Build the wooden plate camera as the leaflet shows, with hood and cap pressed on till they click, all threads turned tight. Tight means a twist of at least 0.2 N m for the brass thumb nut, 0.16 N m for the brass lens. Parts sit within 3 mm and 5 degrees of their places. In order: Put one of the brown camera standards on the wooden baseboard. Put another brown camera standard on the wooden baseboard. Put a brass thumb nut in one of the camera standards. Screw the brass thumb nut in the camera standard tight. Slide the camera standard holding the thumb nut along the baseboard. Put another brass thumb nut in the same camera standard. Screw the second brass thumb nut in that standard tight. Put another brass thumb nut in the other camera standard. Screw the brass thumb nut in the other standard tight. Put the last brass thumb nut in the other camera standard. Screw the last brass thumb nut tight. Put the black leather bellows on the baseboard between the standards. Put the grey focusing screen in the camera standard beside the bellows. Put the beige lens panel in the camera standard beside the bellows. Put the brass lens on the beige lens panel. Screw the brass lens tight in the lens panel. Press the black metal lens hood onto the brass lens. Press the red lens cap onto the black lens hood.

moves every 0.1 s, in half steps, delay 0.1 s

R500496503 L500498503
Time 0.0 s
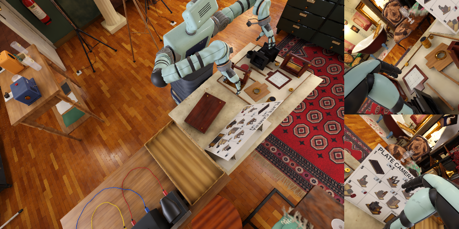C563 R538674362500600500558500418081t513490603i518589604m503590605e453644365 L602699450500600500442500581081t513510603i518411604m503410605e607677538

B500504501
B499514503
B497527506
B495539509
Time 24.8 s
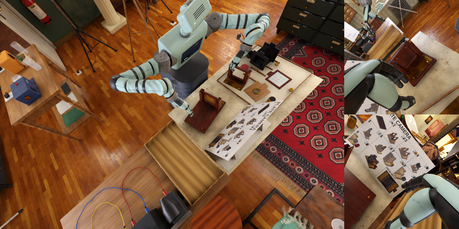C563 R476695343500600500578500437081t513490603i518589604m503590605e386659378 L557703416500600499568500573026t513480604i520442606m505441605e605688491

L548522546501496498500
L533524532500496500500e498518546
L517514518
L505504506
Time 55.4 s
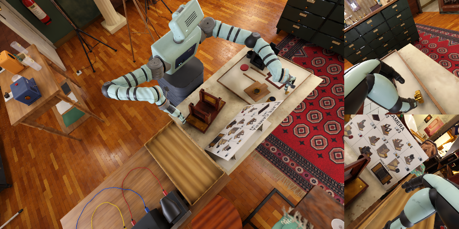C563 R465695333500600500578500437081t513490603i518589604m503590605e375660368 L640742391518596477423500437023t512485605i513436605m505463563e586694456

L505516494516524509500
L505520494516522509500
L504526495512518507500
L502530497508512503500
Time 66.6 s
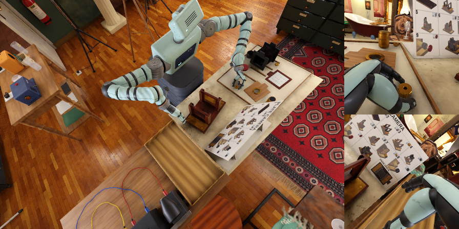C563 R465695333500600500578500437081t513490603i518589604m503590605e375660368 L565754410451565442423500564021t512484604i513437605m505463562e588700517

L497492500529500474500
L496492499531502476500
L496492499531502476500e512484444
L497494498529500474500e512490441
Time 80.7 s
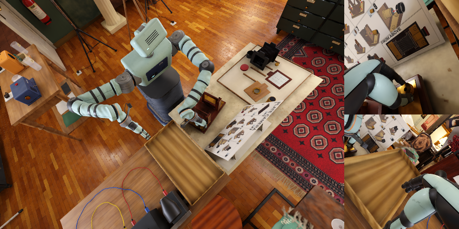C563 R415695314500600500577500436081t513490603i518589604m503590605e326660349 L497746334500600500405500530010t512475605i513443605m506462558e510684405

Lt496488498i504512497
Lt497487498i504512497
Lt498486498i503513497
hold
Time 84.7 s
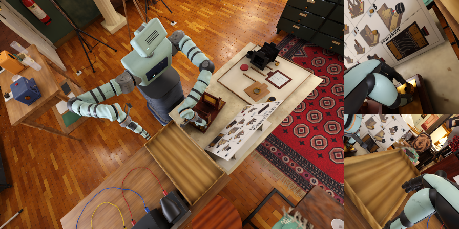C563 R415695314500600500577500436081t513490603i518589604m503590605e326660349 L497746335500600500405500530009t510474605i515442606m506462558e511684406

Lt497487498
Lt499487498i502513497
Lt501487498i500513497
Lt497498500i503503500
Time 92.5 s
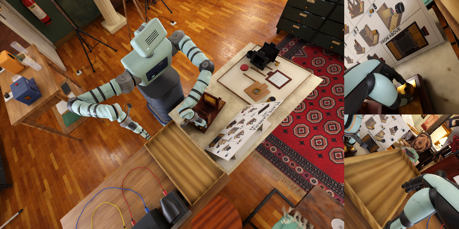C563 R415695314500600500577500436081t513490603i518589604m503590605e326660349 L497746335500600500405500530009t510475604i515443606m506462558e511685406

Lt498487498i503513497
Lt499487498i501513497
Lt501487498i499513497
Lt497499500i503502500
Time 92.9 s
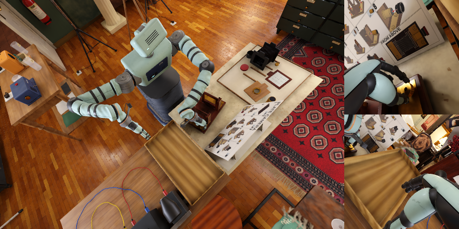C563 R415695314500600500577500436081t513490603i518589604m503590605e326660349 L497746335500600500405500530004t503471605i523446606m506462558e511685406

Lt495502500i504499500
Lt496503500i503498500
Lt501505500i498495500
Lt509507500i491493500
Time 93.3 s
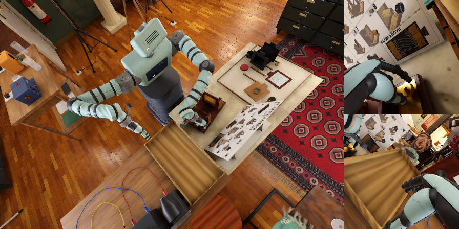C563 R415695314500600500577500436081t513490603i518589604m503590605e326660349 L497746335500600500405500530005t498472605i527446606m506462558e511685406

Lt515507500i487493500
Lt514504499i488497499
Lt508499499i493502499
Lt503492498i498509498
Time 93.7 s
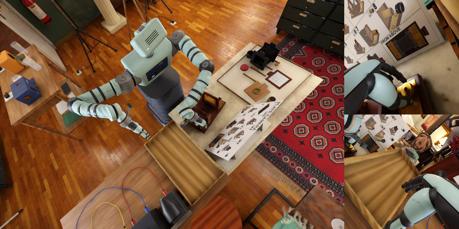C563 R415695314500600500577500436081t513490603i518589604m503590605e326660349 L497746335500600500405500530015t511478605i515439606m506462558e511685406

Lt501488498i501512498
Lt498489498i501512498
Li502511498
Lt497490498i503511498
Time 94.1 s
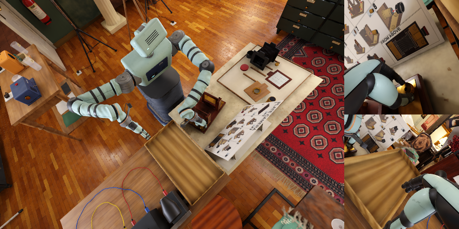C563 R415695314500600500577500436081t513490603i518589604m503590605e326660349 L497746335500600500405500530010t513475604i512442605m506462558e511685406

Lt497489497i504512497
Lt497488497i505512497
Lt497488498i505513497
Lt497487498
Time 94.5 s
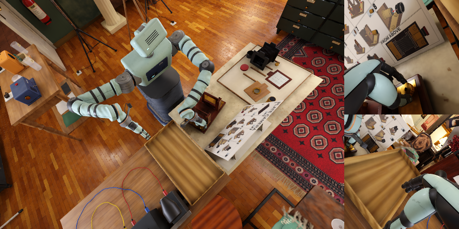C563 R415695314500600500577500436081t513490603i518589604m503590605e326660349 L497746335500600500405500530009t508474604i518443606m506462558e511685406

Lt499487498i502513497
Lt501487498i500513497
Lt497498500i503503500
Lt495501500i503500500
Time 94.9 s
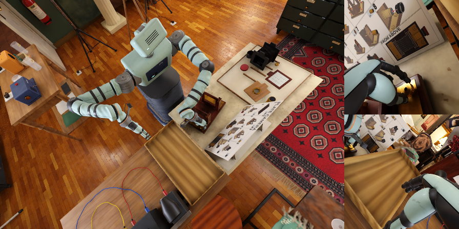C563 R415695314500600500577500436081t513490603i518589604m503590605e326660349 L497746335500600500405500530002t502470604i525447606m506462558e511685406

Li503498500
L500498503t499504500i500496500
Lt506507500i494494500
Lt513508500i488493500
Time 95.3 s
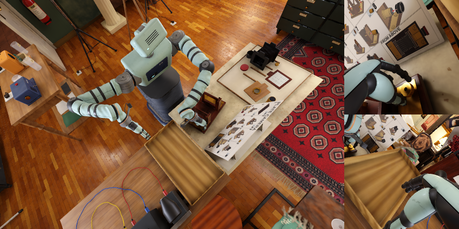C563 R415695314500600500577500436081t513490603i518589604m503590605e326660349 L497747335500600500405500530006t498473605i527445606m506462558e511685406

Lt514506500i486495500
Lt511501499i491500499
Lt505494499i496506499
Lt502489498i500512498
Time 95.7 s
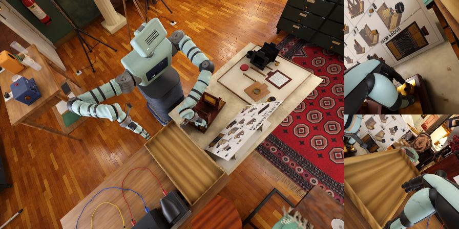C563 R415695314500600500577500436081t513490603i518589604m503590605e326660349 L497747335500600500405500530014t513478604i513440605m506462558e511685406

Lt500488498i501512498
Lt498490498i502511498
Lt497490498
Lt497489497i504511497
Lt496489497i504512497
Lt496488498i505512497
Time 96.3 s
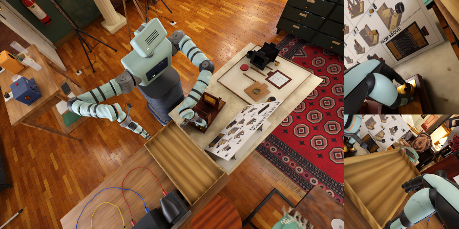C563 R415695314500600500577500436081t513490603i518589604m503590605e326660349 L497746335500600500405500530010t512475605i513442606m506462558e511685406

Lt496487498i504513497
Lt498486498i503513497
Lt499486498i501513497
Li499512497
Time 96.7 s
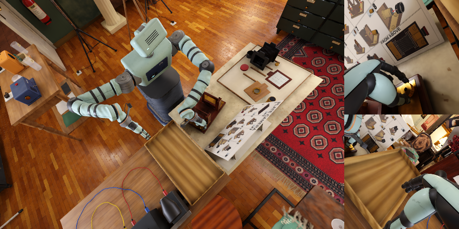C563 R415695314500600500577500436081t513490603i518589604m503590605e326660349 L497746335500600500405500530006t504472605i522445606m506462558e511685406

Lt496499500i503501500
Lt495502500i504499500
Lt497503500i503497500
Lt503506500i497495500
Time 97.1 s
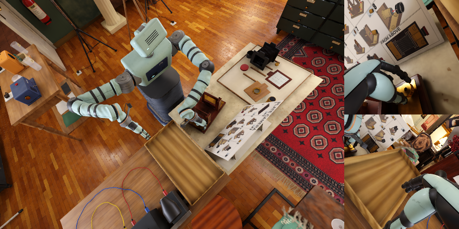C563 R415695314500600500577500436081t513490603i518589604m503590605e326660349 L497747335500600500405500530004t499471605i526447606m506462558e511685406

Lt510508500i490493500
Lt515507500i486494500
Lt513503499i489498499
Lt507497499i494504499
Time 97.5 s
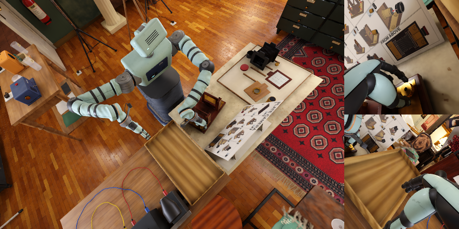C563 R415695314500600500577500436081t513490603i518589604m503590605e326660349 L497747335500600500405500530014t507477605i518440606m506462558e511685406

Lt503491498i499509498
Lt501488498i501512498
Lt498490498
Lt497490498i502511498
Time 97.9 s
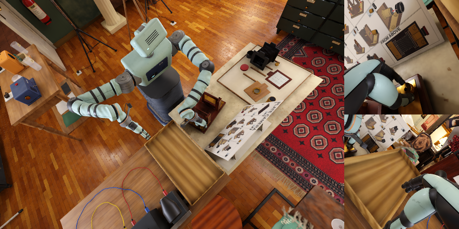C563 R415695314500600500577500436081t513490603i518589604m503590605e326660349 L497747335500600500405500531010t513475605i513442605m506462558e511685406

Li503511498
Lt497489497i504511497
Lt496488497i504512497
Lt496487498i504513497
Lt497486498i504513497
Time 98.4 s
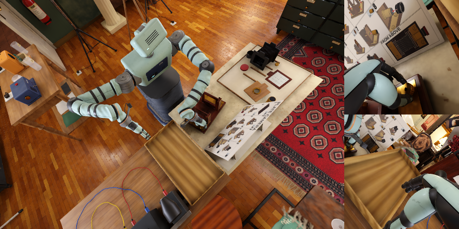C563 R415695314500600500577500436081t513490603i518589604m503590605e326660349 L497746335500600500405500530009t510475605i516443605m506462558e511685406

Li502513497
Lt500486498i500513497
Lt496497500i502503500
Lt495500500i504500500
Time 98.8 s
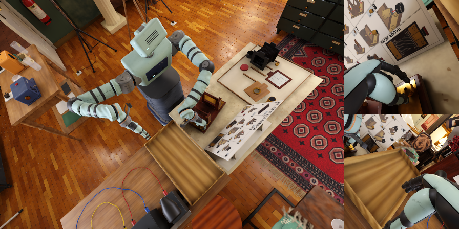C563 R415695314500600500577500436081t513490603i518589604m503590605e326660349 L497746334500600500405500530004t502471605i524447606m506462558e511685406

Lt496502500i503498500
Lt501505500i500496500
Lt508507500i493493500
Lt513507500i487493500
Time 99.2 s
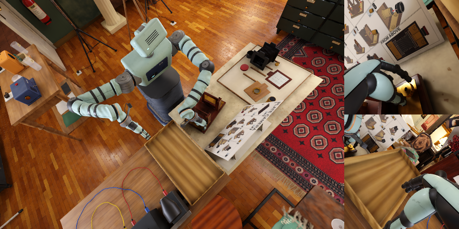C563 R415695314500600500577500436081t513490603i518589604m503590605e326660349 L497747335500600500405500530006t498472605i527445606m506462558e511685406

Lt514506499i487495499
Lt509500499i491501499
Lt504493499i497508499
Lt501488498i500512498
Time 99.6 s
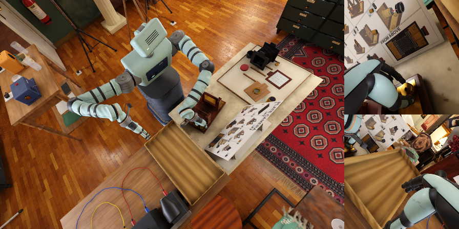C563 R415695314500600500577500436081t513490603i518589604m503590605e326660349 L497747335500600500405500530015t513478604i513439605m506462558e511685406

Lt499489498i502512498
Lt498490498
Lt498490498i503511498
Lt497490497i503511497
Lt496489497i504512497
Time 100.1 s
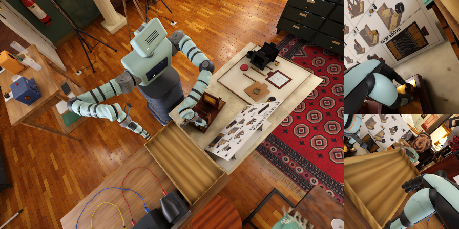C563 R415695314500600500577500436081t513490603i518589604m503590605e326660349 L497746335500600500405500530010t512475605i513443605m506462558e511685406

Lt496488498i504512497
Lt496487498i504513497
Lt498486498i503513497
Lt500486498i501513497
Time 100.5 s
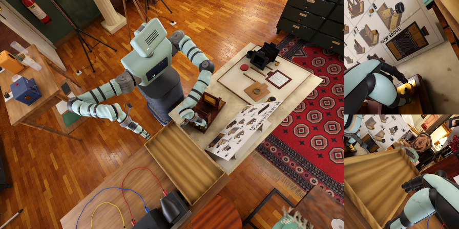C563 R415695314500600500577500436081t513490603i518589604m503590605e326660349 L497746335500600500405500530008t506473605i520444606m506462558e511685406

Lt497497500i503504500
Lt496500500i504501500
Lt495501500i504499500
Lt498503499i501497499
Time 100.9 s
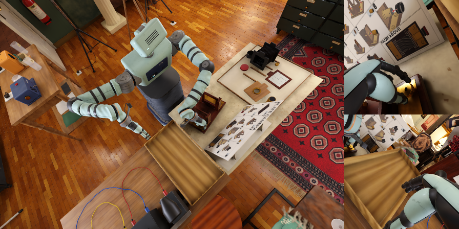C563 R415695314500600500577500436081t513490603i518589604m503590605e326660349 L497747335500600500405500530004t500471605i526447606m506462558e511685406

Lt504506500i495494500
Lt512508500i489493500
Lt515507500i486494500
Lt512502500i490499500
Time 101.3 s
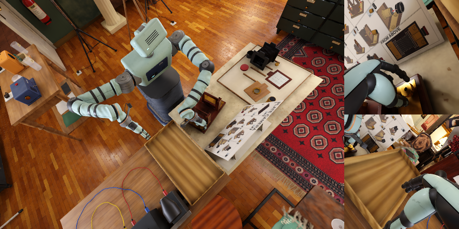C563 R415695314500600500577500436081t513490603i518589604m503590605e326660349 L497747335500600500405500530009t500474605i524443606m506462558e511685406

Lt506496499i495505499
Lt502490498i500511498
Lt500488498i501512498
Lt498490498i502511498
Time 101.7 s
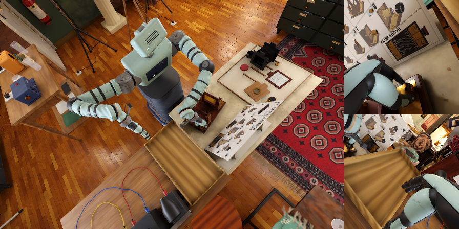C563 R415695314500600500577500436081t513490603i518589604m503590605e326660349 L497747335500600500405500530011t514476604i512442605m506462558e511685406

Lt497490498
Li503511497
Lt496489497i504511497
Lt496488498i505512497
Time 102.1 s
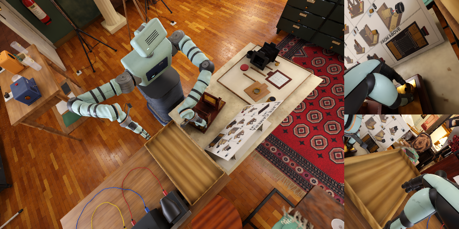C563 R415695314500600500577500436081t513490603i518589604m503590605e326660349 L497747335500600500405500530010t512475605i514443606m506462558e511685406

Lt496487498i504512497
Lt498487498i503513497
Lt499487498i501513497
Lt501487498
